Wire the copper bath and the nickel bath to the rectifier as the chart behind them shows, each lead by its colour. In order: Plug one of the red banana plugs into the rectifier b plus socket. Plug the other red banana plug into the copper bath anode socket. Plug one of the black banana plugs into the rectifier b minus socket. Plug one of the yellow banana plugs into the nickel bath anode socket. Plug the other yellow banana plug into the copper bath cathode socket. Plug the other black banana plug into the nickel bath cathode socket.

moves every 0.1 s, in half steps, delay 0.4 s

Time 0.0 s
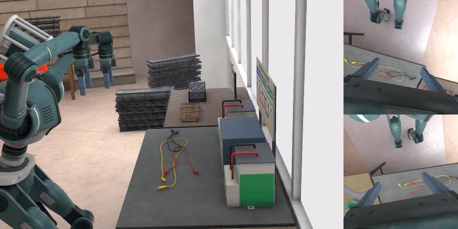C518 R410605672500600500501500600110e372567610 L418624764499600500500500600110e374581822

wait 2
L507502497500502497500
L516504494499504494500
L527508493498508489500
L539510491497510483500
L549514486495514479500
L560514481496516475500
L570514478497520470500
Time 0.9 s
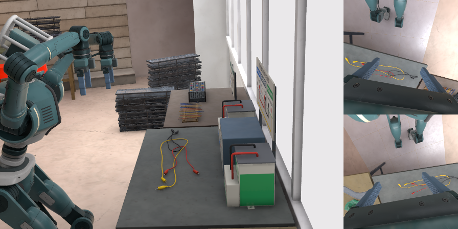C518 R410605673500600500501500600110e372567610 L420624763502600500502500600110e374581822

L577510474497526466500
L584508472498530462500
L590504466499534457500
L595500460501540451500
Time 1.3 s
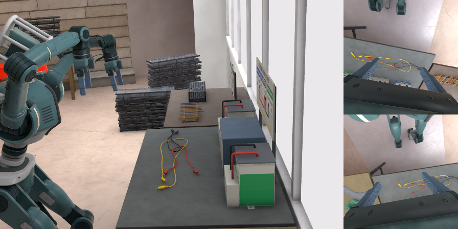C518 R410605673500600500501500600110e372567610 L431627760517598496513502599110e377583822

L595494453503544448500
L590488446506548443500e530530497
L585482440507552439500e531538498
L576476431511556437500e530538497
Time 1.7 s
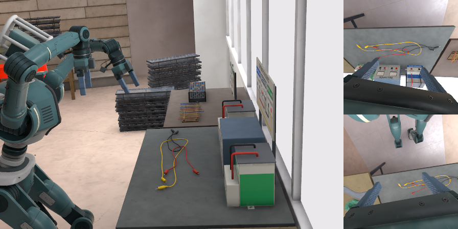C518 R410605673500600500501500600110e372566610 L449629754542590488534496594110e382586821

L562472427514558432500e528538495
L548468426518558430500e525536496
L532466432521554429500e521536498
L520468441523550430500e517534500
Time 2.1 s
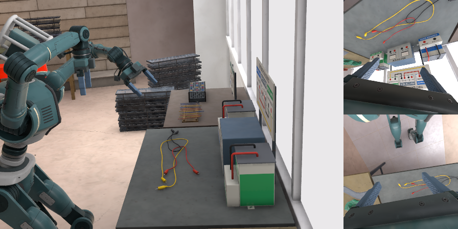C518 R410605673500600500501500600110e372566610 L468626742568568473559472576110e388592820

L509470453527544431500e510526503
L503474468531538433500e505518503
L494482478533532437500e498512506
L488492482536530440500e498510506
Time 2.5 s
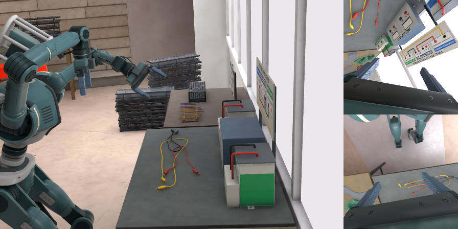C518 R410605673500600500501500600110e372567610 L477620728578538450560433544110e393599818

L481502482539532442500e498510506
L477514484541532446500e498510506
L472526485544532448500e497506505
L469536485547532452500
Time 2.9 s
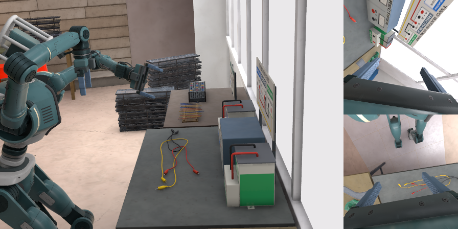C518 R410605672500600500501500600110e372567610 L477615721575515435530405512110e395603819

L467548488548532453500
L467558494549532456500
L468568500548532461500e497504505
L473572507550530464500e497504505
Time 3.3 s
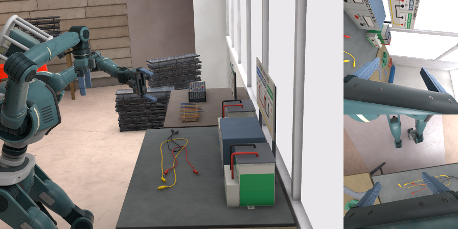C518 R410605673500600500501500600110e372566610 L472619718563511423491403479110e394604820

L475576514550528467500e498510506
L479578522549526469500
L481576526547524472500
L486572530545524475500e498502503
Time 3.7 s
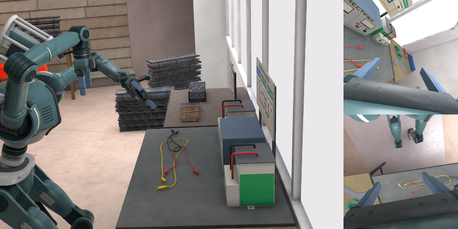C518 R410605673500600500501500600110e372567610 L465631716548522415456423454110e393605821

L490568532543522477500e498504503
L493564537541518480500e498506503
L496556536537516482500e499504502
L499550536533514484500e499502502
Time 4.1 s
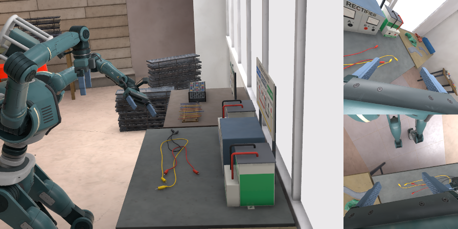C518 R410605673500600500501500600110e372566610 L461647721540542419433453443110e393606822

L500544534529512487500e499500502
L501536530525510489500e499500502
L501528526521508491500e499500502
L501522523517506493500e500504500
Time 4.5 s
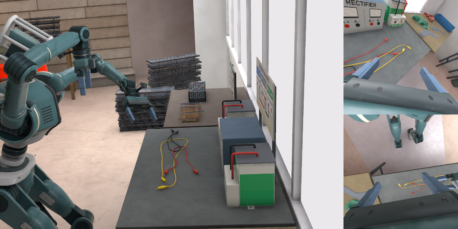C518 R410605672500600500501500600110e372567610 L459660728536559428420480443110e392608823

L501516516512504497500
L500510510508502499500
hold
hold
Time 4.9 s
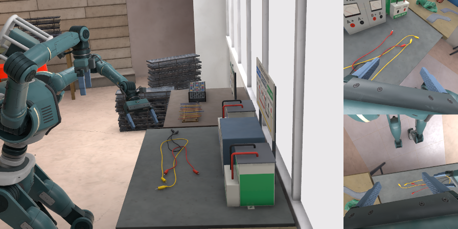C518 R410605673500600500501500600110e372566610 L459667734537568437415496447110e392608823

hold
B504498499
B512492498
B523485496
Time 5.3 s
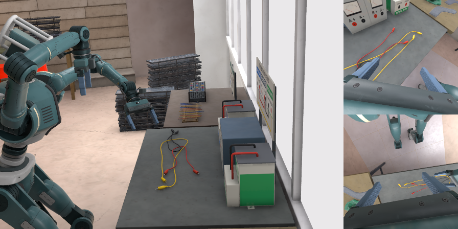C518 R410605672500600500501500600110e372566610 L459669736537571440415500448110e392608823

B534477494
B544472492
B550467492
B554465491
B554464491
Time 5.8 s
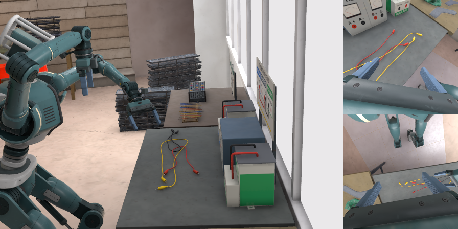C518 R413605671500600500501500600110e376566607 L462668734537571439414500448110e397608820

B553465490
B549468491
B543472492
B534478494
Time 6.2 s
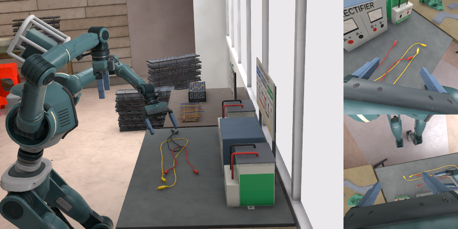C518 R431605657500600500503500600110e393566593 L481669719535571439413500450110e419608805

B523485496
B512492498
hold
hold
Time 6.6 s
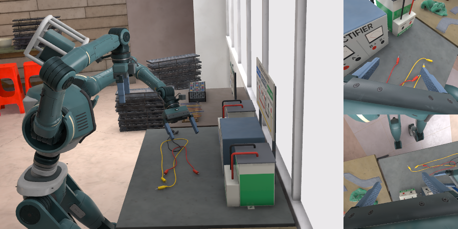C518 R453605638500600501506499600110e411566578 L505669699533571438412500453110e443608789

hold
hold
hold
hold
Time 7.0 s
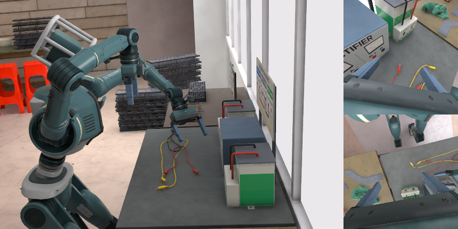C518 R459605632500600501507499600110e416566573 L512669693533571437411500454110e450608784

L497502500500502500460
L488510503500508500460
L474522509500516500460
L457536511500528500460
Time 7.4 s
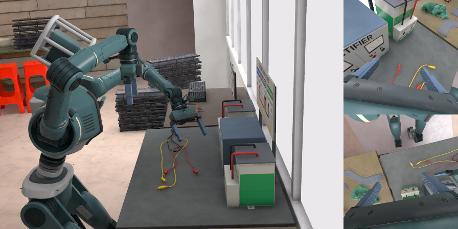C518 R458605633500600500507500600110e416566573 L511669693533571437411500453110e449608784

L446546513500536500460
L437554516500540500460
L434558517500540500460
L434558517500540500466
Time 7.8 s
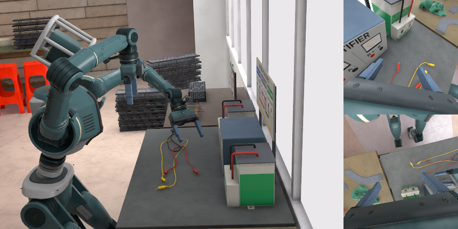C518 R458605633500600500507500600110e416566573 L510670694530571436410500457091e449610786

L441556514500540500500
L450550508500542500500
L462540505500540500500
L474528501500538500500
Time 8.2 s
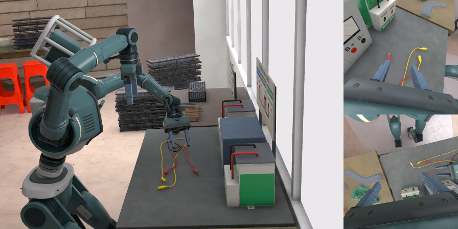C518 R458605633500600500507500600110e416566573 L496681697511571430401500484051e445621791

L484520498500534500500
L492512497500522500500e520502482
L497506498500510500500
hold
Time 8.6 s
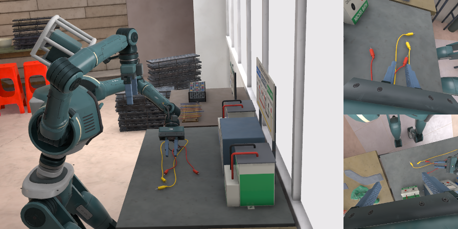C518 R458605633500600500507500600110e416566573 L486692699491571430401500513026e445628791

hold
hold
L494514481500500500495
L488528462
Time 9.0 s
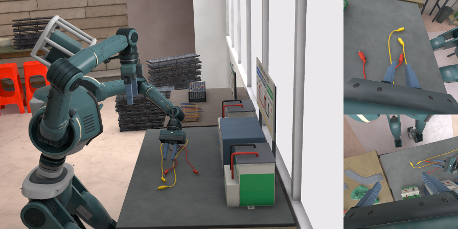C518 R458605633500600500507500600110e416567573 L483695699479571432404500529026e448629788

L486538458
L490540466
L494536478500500500500
L498526489
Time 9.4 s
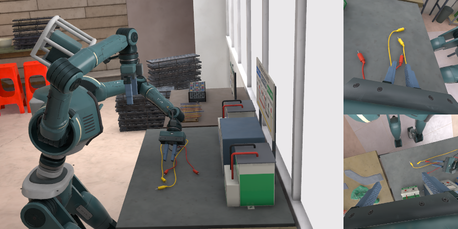C518 R458605633500600500507500600110e416567573 L483696696479571432404500530021e449629787

hold
L500506500
hold
hold
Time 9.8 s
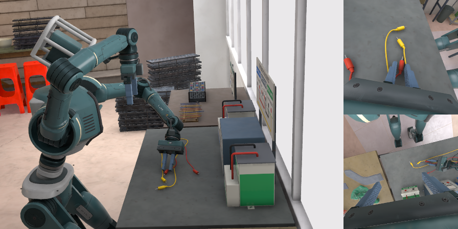C518 R458605633500600500507500600110e416567573 L481704690479571433405500530021e453633783

L500506500501500498479
hold
hold
L506506499
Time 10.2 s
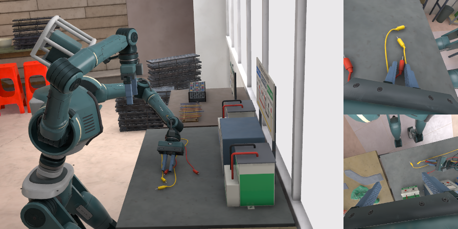C518 R458605633500600500507500600110e416567573 L481704690478570432405500530021e453634782

L506504499
L506498499500496497500
L507490500500490497500
L509480501500478500500
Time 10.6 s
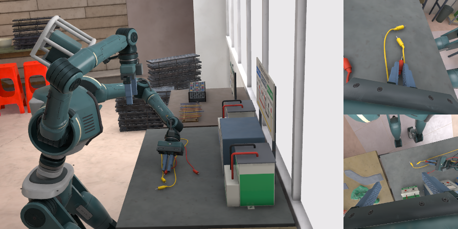C518 R458605633500600500507500600110e416567573 L480704690478571433405499530011e453634782

L512470501500468500500
L518468503500464500500
L525468503500462500500
L534470507500462500500
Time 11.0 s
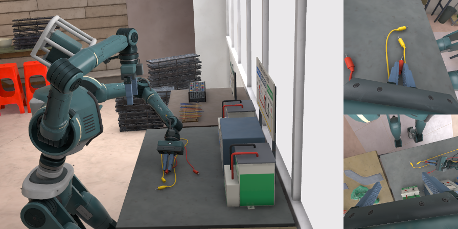C518 R459605633500600500507500600110e416567573 L481703690482571432403500526011e452634783

L541472507500462500500e497460500
L549478508500462500500e506458492
Re501496498 L551484507500462500500e511456488
L553488508500460500500e513460482
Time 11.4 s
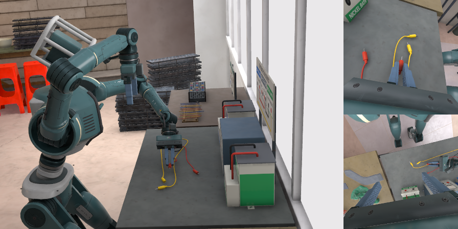C518 R458605633500600500507500600110e416567573 L485696690500571429400500500011e449628787

L555492510500460500500e515462479
L555498510502460501500e516474477
L556496508500462500500e513496485
L554498507500462500500
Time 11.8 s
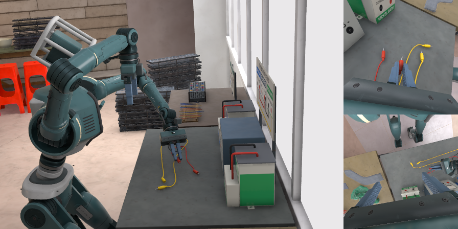C518 R458605633500600500507500600110e416567573 L495692692519571432404500473011e449620787

L556502508500460500500
L557504506498458499500
L555504505498460499500
L550504506500460500500
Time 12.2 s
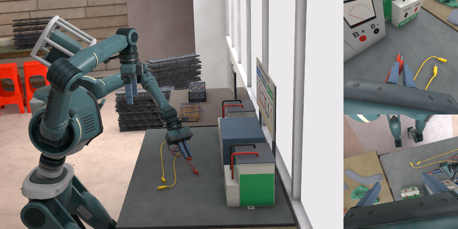C518 R458605633500600500507500600110e416567573 L506691694537571440415500448011e452615783

L544504504500460500500
L538504502498460499500e519528474
L532504503498460499500e519520474
L526502501500462500500
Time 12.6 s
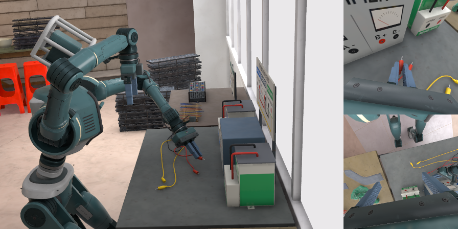C518 R458605633500600500507500600110e416567573 L518692695552571452432500426011e454623782

L520504502500462500500
L516502502500462500500
L512502501500462500500e522504462
L507500500500464500500e521498464
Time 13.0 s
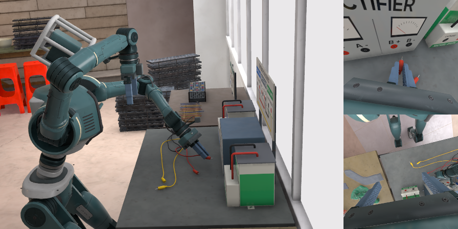C518 R458605633500600500507500600110e416566573 L525693696562571467453500412011e458629777

L506500502501468498500
L503502502500480500500
L503500500500490500500
hold
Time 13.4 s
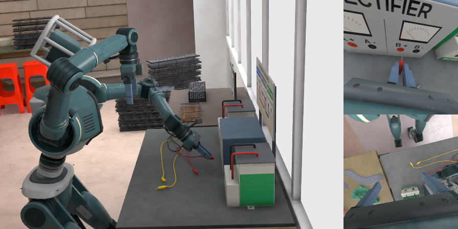C518 R458605633500600500507500600110e416567573 L528694696569571487482500402011e462632770

hold
L502500501
hold
hold
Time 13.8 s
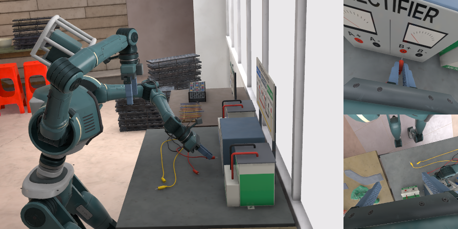C518 R458605633500600500507500600110e416567573 L529694696571571496495500400011e465632765

hold
L507498500
L514498500
L517498500
L516500499498502499500
L514500498
L513500499
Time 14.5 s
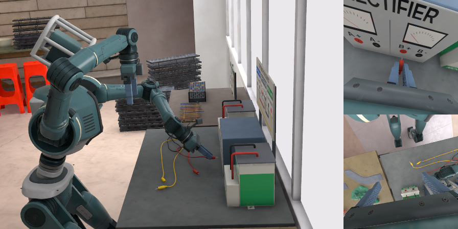C518 R458605633500600500507500600110e416567573 L530694696571571496495500400011e465632765

L516498499501500498500
L520498500
L516498502500498497500
hold
